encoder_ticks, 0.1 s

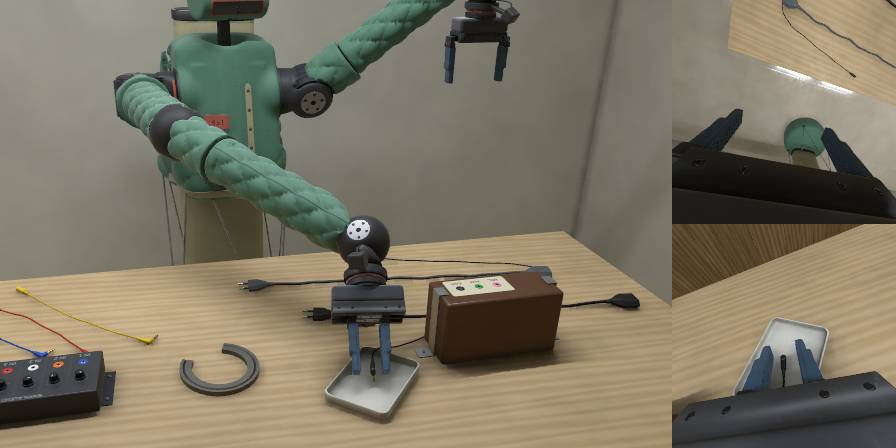R joints 96 -2 -119 36 -114 50 -105, 1207 17 37, 78 -21 -59, -27 -96 -1, 32. L joints -21 133 32 97 129 -89 26, 710 436 358, 0 0 -100, 0 -100 0, 110. Torso joints 465. Camera 1929 -293 594, -87 30 -39, 32 95 2
3143,2023,690,2459,747,2619,849,32,1812,3560,2407,3149,3520,1040,2345,110,465

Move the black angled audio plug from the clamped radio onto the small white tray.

3152,2030,689,2478,744,2625,858,32,1813,3560,2407,3150,3520,1040,2345,110,465
